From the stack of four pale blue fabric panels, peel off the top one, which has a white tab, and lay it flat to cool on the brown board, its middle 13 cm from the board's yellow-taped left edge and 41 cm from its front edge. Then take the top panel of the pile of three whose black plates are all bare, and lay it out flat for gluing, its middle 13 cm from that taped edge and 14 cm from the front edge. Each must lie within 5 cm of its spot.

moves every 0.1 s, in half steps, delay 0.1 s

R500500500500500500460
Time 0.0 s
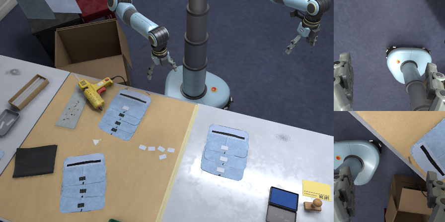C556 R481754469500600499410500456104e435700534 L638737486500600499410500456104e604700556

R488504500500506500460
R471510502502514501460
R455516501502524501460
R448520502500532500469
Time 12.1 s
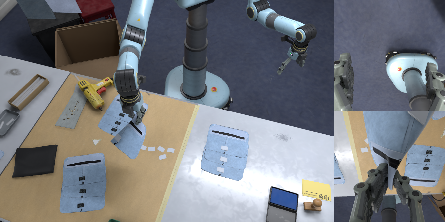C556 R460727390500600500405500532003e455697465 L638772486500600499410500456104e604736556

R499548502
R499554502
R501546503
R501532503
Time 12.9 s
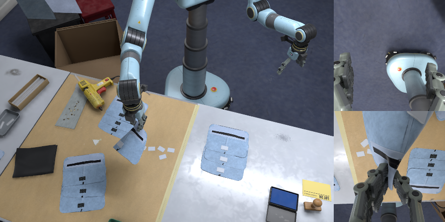C556 R460739390500600500405500532003e455701468 L638772486500600499410500456104e604736556

hold
hold
hold
R499504502 L500504500
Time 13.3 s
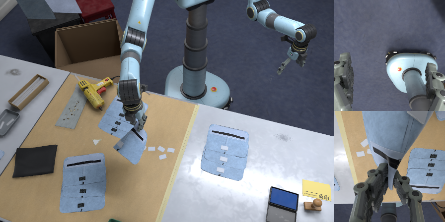C556 R460739390500600500405500532003e455701468 L638772486500600499410500456104e604736556

R499514502e500516500 L500516500e500516500
R500530500e499532497 L499532502e500534500
R500544500e499546497 L499546502e500548500
R500552500e500550500 L500554500e500548500
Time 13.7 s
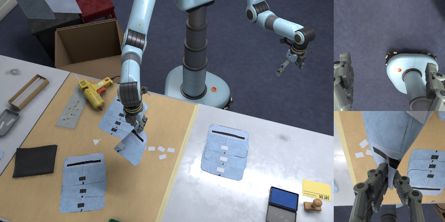C556 R460744390500600500405500532003e455705468 L638777487500600500410500456104e604739556

R499554502e500550500 L500552500e500548500
R502548501500500500500e498548499 L499546502e500546500
R500542500e498546499 L499542502e500546500
R500540500e498546499 L500542500e501546498
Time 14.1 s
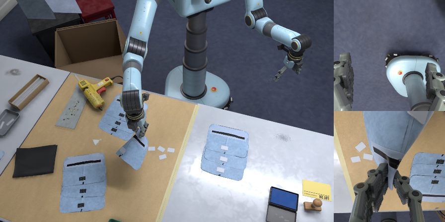C556 R460755390500600500405500532003e454717468 L638788487500600499410500456104e604751556

R499542502e497546498 L500542500e501546498
R501542503e497546498 L500542500e501546498
R499542502e497546498 L502544501e501546498
R500542500e497546498 L502542501e501546498
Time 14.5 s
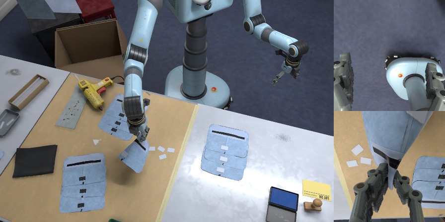C556 R460763390500600500405500532003e454724468 L638796486500600499410500456104e604758556

R500540500e497546498 L500540500e501546498
R500538500e497546498 L499540502e501546498
R499532502e495544497 L499534502e502546497
R500522500e496536495 L500522500e503538495
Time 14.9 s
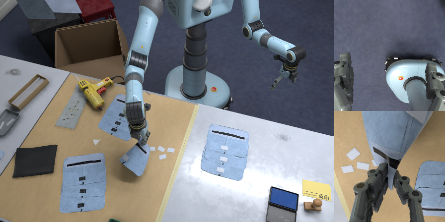C556 R460771390500600500405500532003e453733467 L638805487500600499410500456104e604767556

R500506500
hold
hold
hold
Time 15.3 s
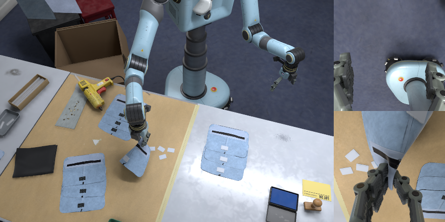C556 R460773390500600500405500532003e452738467 L638806486500600499410500456104e604772555

L500500500
hold
R503502499
R508512491
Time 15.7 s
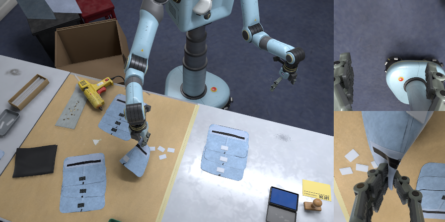C556 R460773390500600500405500532003e452738467 L638806486500600499410500456104e604772555

R514518480
R520520470
R521516464498502499500
R521516464
